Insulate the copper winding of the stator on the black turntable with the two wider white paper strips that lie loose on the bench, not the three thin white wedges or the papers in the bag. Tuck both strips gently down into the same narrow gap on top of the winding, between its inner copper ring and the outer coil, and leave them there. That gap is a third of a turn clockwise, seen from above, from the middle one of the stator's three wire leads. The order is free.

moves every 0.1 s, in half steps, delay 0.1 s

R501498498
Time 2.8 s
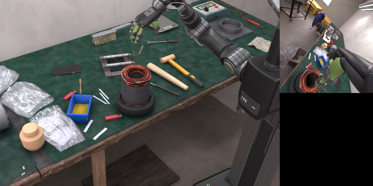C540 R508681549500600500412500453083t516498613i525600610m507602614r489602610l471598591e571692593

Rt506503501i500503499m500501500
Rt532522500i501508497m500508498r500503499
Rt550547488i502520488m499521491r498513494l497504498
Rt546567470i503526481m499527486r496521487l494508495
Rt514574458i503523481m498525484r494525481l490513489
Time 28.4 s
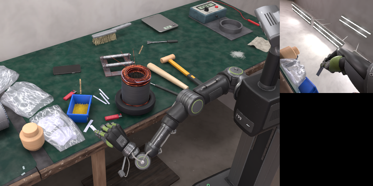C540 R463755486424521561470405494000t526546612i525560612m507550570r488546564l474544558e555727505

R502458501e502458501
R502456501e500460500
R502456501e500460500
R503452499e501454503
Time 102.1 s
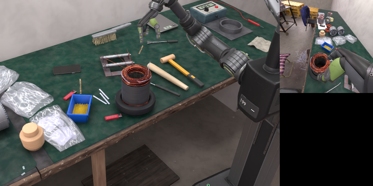C540 R513696575530586458405524482040t516512614i517588612m506550570r488546564l474544558e577706597

done
